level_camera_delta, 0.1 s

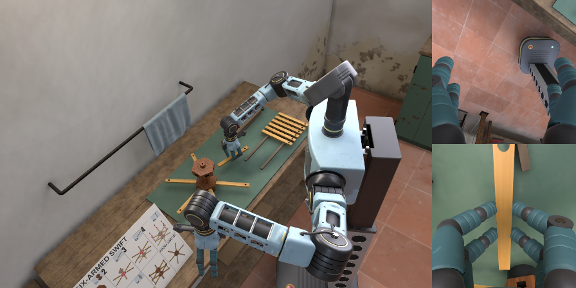R -65 1334 1153, 0 100 0, 58 0 -82, 11, tips 19 -14 130, 19 14 130, -19 14 130, -19 -14 130. L -116 921 447, 0 100 0, 17 0 99, 112, tips 19 66 131, 19 -66 131, -19 -66 131, -19 66 131. Base. Camera 1404, -8 73 68, 99 11 0

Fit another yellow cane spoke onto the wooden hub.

R471500477500476501489t500521489i500467479m500468481r500532481 L500500500
